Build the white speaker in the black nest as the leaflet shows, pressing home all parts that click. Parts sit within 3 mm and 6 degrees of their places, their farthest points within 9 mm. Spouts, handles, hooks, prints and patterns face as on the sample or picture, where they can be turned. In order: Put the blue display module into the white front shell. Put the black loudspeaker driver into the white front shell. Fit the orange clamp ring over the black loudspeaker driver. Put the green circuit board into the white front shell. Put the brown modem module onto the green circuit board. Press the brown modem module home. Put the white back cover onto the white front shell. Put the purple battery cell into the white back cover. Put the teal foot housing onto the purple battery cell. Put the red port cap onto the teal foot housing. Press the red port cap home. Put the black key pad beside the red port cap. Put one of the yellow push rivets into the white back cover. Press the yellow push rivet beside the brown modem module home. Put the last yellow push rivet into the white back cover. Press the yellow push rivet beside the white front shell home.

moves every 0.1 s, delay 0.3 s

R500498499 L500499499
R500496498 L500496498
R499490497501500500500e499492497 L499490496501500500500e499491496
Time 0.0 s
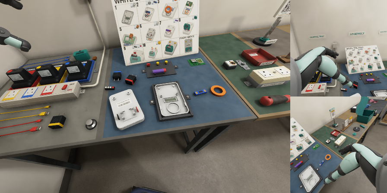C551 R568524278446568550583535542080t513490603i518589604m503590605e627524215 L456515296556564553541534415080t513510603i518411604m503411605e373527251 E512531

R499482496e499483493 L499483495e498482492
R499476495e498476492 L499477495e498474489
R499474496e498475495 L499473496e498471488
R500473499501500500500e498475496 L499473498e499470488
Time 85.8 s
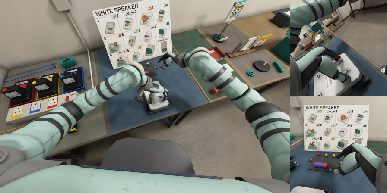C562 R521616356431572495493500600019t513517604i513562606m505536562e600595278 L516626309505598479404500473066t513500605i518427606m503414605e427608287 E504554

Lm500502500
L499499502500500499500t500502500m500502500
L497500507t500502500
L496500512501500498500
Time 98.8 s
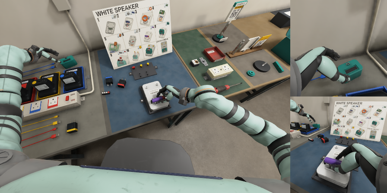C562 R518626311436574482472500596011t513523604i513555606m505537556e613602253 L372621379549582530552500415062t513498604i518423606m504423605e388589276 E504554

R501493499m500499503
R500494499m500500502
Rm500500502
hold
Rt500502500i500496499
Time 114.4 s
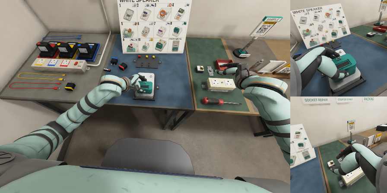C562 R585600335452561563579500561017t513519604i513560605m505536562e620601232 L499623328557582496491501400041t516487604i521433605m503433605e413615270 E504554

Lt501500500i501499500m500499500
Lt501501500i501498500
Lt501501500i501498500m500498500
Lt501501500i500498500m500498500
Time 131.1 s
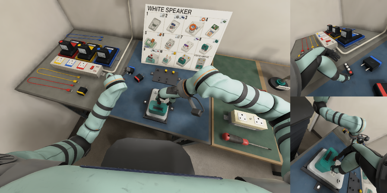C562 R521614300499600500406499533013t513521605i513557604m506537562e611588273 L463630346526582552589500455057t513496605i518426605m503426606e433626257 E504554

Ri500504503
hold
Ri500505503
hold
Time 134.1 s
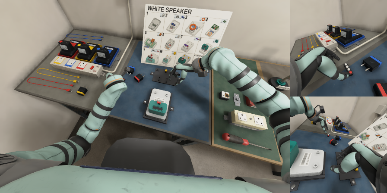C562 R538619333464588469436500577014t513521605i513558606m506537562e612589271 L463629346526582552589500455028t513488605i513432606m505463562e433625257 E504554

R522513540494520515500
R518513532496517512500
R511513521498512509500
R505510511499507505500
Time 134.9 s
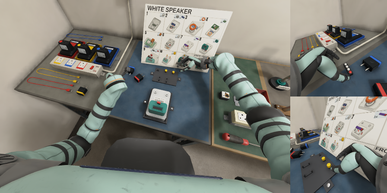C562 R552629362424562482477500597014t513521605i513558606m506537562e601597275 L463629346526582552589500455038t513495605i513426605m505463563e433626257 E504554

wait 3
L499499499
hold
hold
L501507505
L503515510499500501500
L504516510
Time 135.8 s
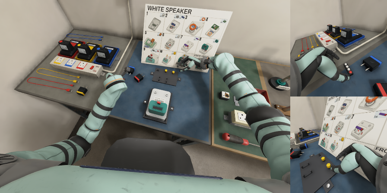C562 R552629362424563482477500597014t513521605i513558606m506537562e601597275 L463630346526582552589500455038t513495605i513426605m505463563e433626257 E504554

L504513508
L502507504
hold
hold
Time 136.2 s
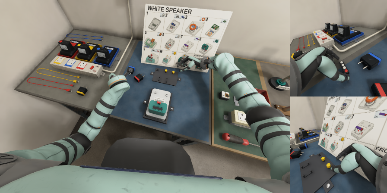C562 R552629362424563482477500597014t513521605i513558606m506537562e600597275 L464636350525582551589501455038t513495605i513426605m505463563e433625259 E504554

Lt500497500i500504500
Lt500492500i500510500
Lt500488500i500512500
Lt500489500i500505500
Lt499502500
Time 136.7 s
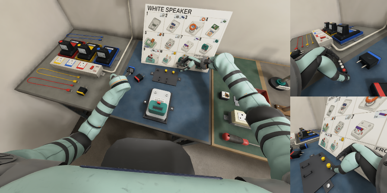C562 R552629362424563482477500597014t513521605i513558606m506537562e601597275 L465637351525582551589500455037t513495605i513427605m505463563e433625260 E504554

Lt499499500i500505500m500500499
Lt500495499i501510499m500500497
Li501508499
L500498499t500491499i501509499m501500497
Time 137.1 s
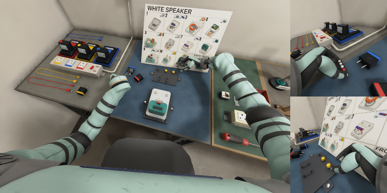C562 R552629362424563482477500597014t513521605i513558606m506537562e600597275 L465637351525582551589500455027t513488605i513434605m505463563e433625260 E504554

L500491499t500490499m501500497
L499484500t500492499i500507499e500498505
L499482500t500495500i500504500m500500497
L499483499
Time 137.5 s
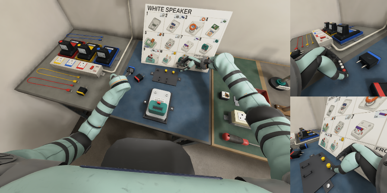C562 R552629362424563482477500597014t513521605i513558606m506537562e600597275 L465637350525582551589500455026t513489605i513437605m505463559e433625260 E504554

L500489499m500500499
hold
hold
hold
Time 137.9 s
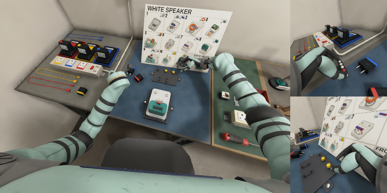C562 R552629362424563482477500597014t513521605i513558606m506537562e600597275 L465630351525582551589500455027t513489605i513436606m506463556e435624261 E504554

L502495495501506500500
L506491491501513500500
L510490487500521499500e474497498
L513490483500527500500e466494498
L515490481500530500500e462491499
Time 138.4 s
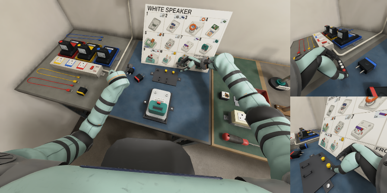C562 R552629362424563482477500597014t513521605i513558606m506537562e600597275 L465629350527582550588501452027t513489605i513436606m506463556e434624261 E504554

L516491481499531499500t501494499i501506499m500500501e462487502
L516491482499531499500t501493499i501507499m499500500e463484505
L517491482500532499500i501508498m500500499e465482508
L517491481500532500500t500492499i500509498m500500498e468480511
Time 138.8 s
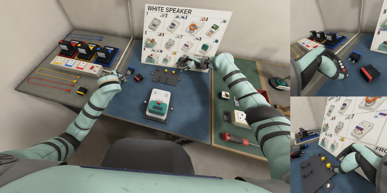C562 R552629362424563482477500597014t513521605i513558606m506537562e601597275 L472625343543582537564501423027t513489605i513436606m506463556e421622260 E504554

L517491481500532500500t500491499m500500498e472478513
L518490482499532499500m500499498
L518490482499532499500i501508499
L518490482500532499500
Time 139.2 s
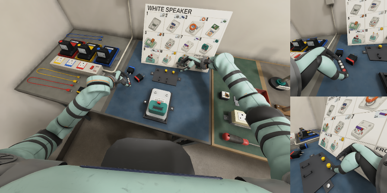C562 R552629362424563482477500597014t513521605i513558606m506537562e601597275 L480622334555583513522501403026t513489604i513437605m505463555e406615263 E504554

L519490482500531499500
L519490482499531499500
L519491482499532500500
L520490481500532500500e511488526
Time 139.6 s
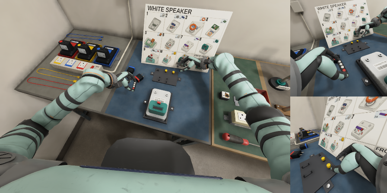C562 R552629362424563482477500597014t513521605i513558606m506537562e601597275 L488619326555583486475500403027t513489604i512437605m505462553e398605270 E504554

L520490481500532500500e517492525
L520490481499532499500
L521490481499531499500
L521491480500531500500
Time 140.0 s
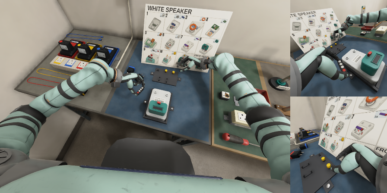C562 R552629362424563482477500597014t513521605i513558606m506537562e601597275 L496616317542583462434500425027t513489604i512437605m505462553e399598280 E504554

L520491480500531500500
L520490480500531500500
L520491480500531500500t500492499i501507499e540491523
L520495480500530500500t500493499i501506499
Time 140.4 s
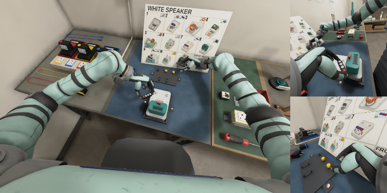C562 R552629362424563482477500597014t513521605i513558606m506537562e601597275 L504612308520582447407500464027t513489604i512437605m505462553e409594292 E504554

L518501481500527500500t500492499i501507499
L511509487500517500500i501508499
L504515494500507500500t501491499i501509499
L500510498t500493499i500507499
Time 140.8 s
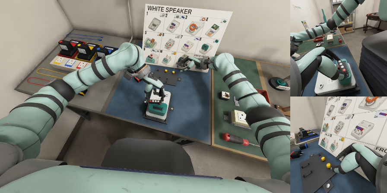C562 R552629362424563482477500597014t513521605i513558606m506537562e601597275 L512610299494582443401500511027t513489604i513436605m505462553e426590302 E504554

Lt500495500i500505500m500501501
Lt500496500i500504500m500501502
L499499499
Lm500500502
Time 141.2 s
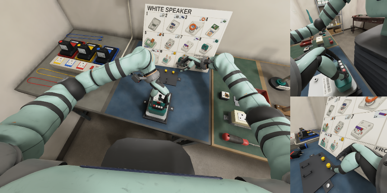C562 R552629362424563482477500597014t513521605i513558606m506537562e600597275 L515614296484582445404500527027t513489604i513436605m505462553e433591302 E504554

L499501499
L499503499
L499504499
L499504499
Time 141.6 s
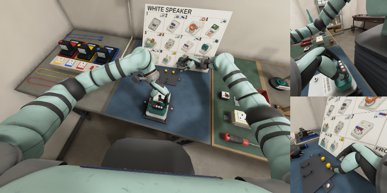C562 R552629362424563482477500597014t513521605i513558606m506537562e600597275 L515615296485582445404500527027t513489604i512436606m505463556e432591302 E504554

L499503499
hold
Lt500494500i501506499m500500501
L499499499
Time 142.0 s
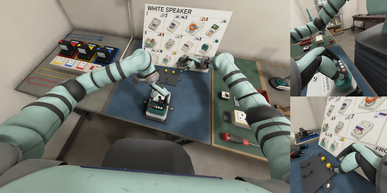C562 R552629362424563482477500597014t513521605i513558606m506537562e601597275 L515617296485582445404500527027t513489604i512436606m505463556e433592302 E504554

Lm500500499
Lt500493499i500506499
hold
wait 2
Lt500488499i501512498
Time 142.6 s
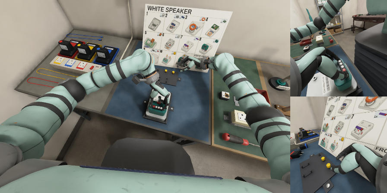C562 R552629362424563482477500597014t513521605i513558606m506537562e600597275 L515617296485582445404500527026t513489605i513436605m505463556e433592302 E504554

Lt501478496i503522495
Lt502468491i504531489m500500499
Lt502468491m500500498
Lt502474494i501526492
L499501498m500499498
L499503498t503470492i497529490
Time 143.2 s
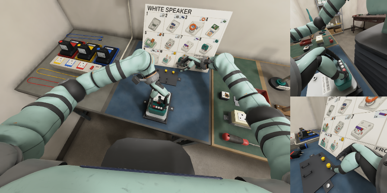C562 R552629362424563482477500597014t513521605i513558606m506537562e600597275 L515617296485582445404500527025t513488604i515437605m505463555e433592302 E504554

L499505499t504467490i500531488
L499506499
L498506500501500500500
hold
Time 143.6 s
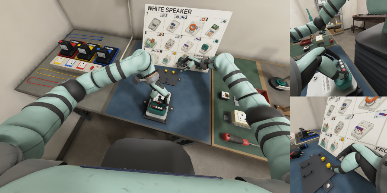C562 R552629362424563482477500597014t513521605i513558606m506537562e601597275 L515617296485582445404500527025t514488605i514437605m505462553e433592302 E504554

Lt499468490
L498504497
hold
hold
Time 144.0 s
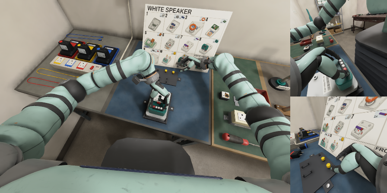C562 R552629362424563482477500597014t513521605i513558606m506537562e600597275 L515618297485582445404500527025t517487605i517438605m505462553e433592301 E504554

L498506497
L498508497
hold
L498508497
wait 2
Lt500460485i501537483
Lt500458484i501539481
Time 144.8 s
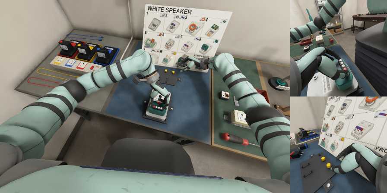C562 R552629362424563482477500597014t513521605i513558606m506537562e600597275 L515618297485582445404500527025t517488604i518438605m505462553e433593302 E504554

L498510497
L498512498t501458483
hold
hold
hold
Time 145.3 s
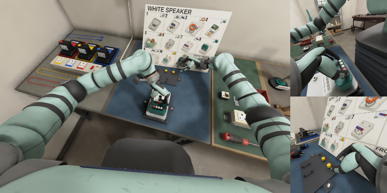C562 R552629362424563482477500597014t513521605i513558606m506537562e601597275 L515618297485582445404501527025t517488604i516438605m505462553e433593302 E504554

L497505498
L497499498t500467490i501531488
L498498498t500489499i500512498
Lt501501500i501500500
L498498498500500500500t502502500i500499500
Li500499500
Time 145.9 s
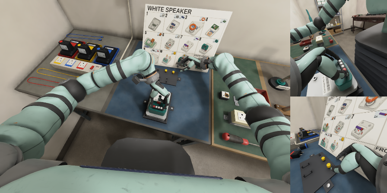C562 R552629362424563482477500597014t513521605i513558606m506537562e600597275 L515617296485582445404500527025t515487604i515438605m505462553e433592302 E504554

L499499498t501502500i500499500
Lt500506500i500496500m500500501
Lt498505500i498492500m500501504
Lt497503500m500500505
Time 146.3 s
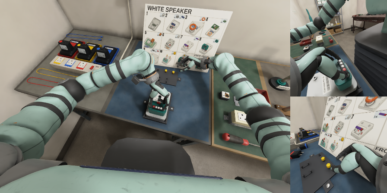C562 R552629362424563482477500597014t513521605i513558606m506537562e601597275 L514617296485582445404500527029t517490604i516435605m505462553e432592302 E504554

Lt497500500i498498500m500500505
L499498499t498499500m500500505
L499492499i499501500m500501504
L499486499t499499500m500501503
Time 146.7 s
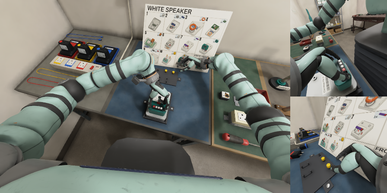C562 R552629362424563482477500597014t513521605i513558606m506537562e601597275 L515617296485582445404500527036t515495604i515428606m505463556e432592302 E504554

L499486499504500498500t499499500
L499490498509500497500
L498494497517500494500
L497497496524500492500
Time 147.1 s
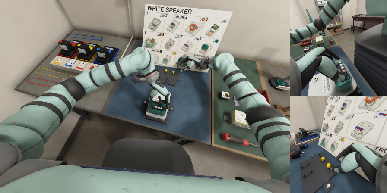C562 R552629362424563482477500597014t513521605i513558606m506537562e601597275 L514614296485582445404500527035t513494604i513429605m505463561e432591303 E504554

L497499495526499491500e488513488
L497499495526499491500e489516486
L498499496521500492500
L499499497514500495500
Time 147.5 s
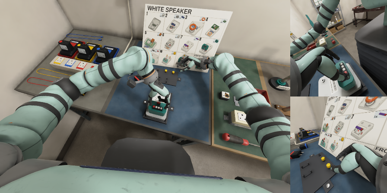C562 R552629362424563482477500597014t513521605i513558606m506537562e600597274 L514612296492594467404502527034t513493604i513429605m505463562e428591301 E504554

L499499498507500498500
Lt500497500i500502500
Lt500492500i500508500
Lt500488500i500512500
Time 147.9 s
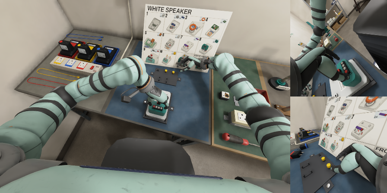C562 R552629362424563482477500597014t513521605i513558606m506537562e601597275 L514612296504600498404504527034t513493604i513429605m505463562e424597297 E504554

Lt500489500i500512500
Lt500490500i500505500
Lt500497500i500506500
Lt500497500
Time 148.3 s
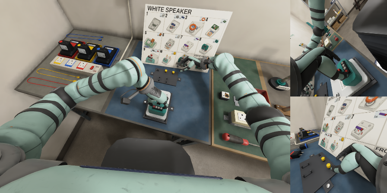C562 R552629362424563482477500597014t513521605i513558606m506537562e600597275 L514613295504600500404504527024t513487604i513436606m505463562e424597296 E504554

Lt500497499i500505499
Lt501483495i502516494m500500499
Lt500498499i500503499m500500501
Lt501489496i502512496m500500499
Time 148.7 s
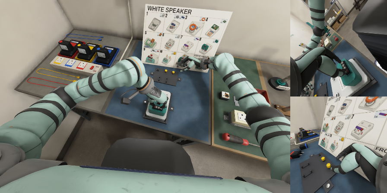C562 R552629362424563482477500597014t513521605i513558606m506537562e600597275 L514613295504600499404504527012t513479605i513444606m505463562e424597296 E504554

L500501499t500507502i499492503m500500501
L500504499
L499505499t499507503
L499504499i499496501
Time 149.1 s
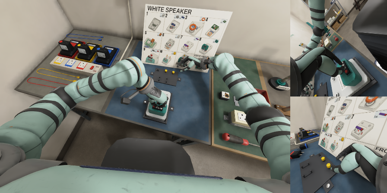C562 R552629362424563482477500597014t513521605i513558606m506537562e600597275 L514613295504600499404504527000t513470602i514453603m505463562e424597296 E504554

L499506500t499504502i499496501
L499509500t500506502i499496501
L500512500
L500514500t500508502i499495501
